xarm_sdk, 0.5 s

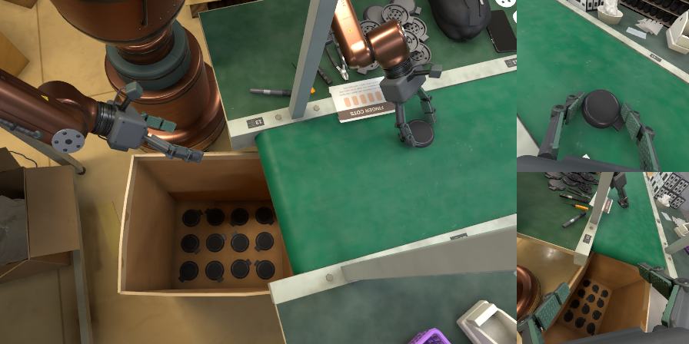R 471 -338 865, 57 41 -71, 82 -32 47, 138. L 948 36 767, 71 -18 -68, -25 -97 0, 83. Camera 762 -535 1593, -15 28 -95, 87 50 2
right.set_servo_cartesian([470.9, -337.6, 865.2, 146.2, -31.6, 87.7])
right.set_gripper_position(850)
left.set_servo_cartesian([948.5, 35.7, 767.2, 180.0, -47.1, -14.2])
left.set_gripper_position(512)

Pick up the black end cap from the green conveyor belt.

right.set_servo_cartesian([471.5, -337.5, 864.9, 146.2, -31.7, 87.7])
left.set_servo_cartesian([948.8, 35.6, 762.8, 179.9, -46.9, -14.1])
left.set_gripper_position(445)
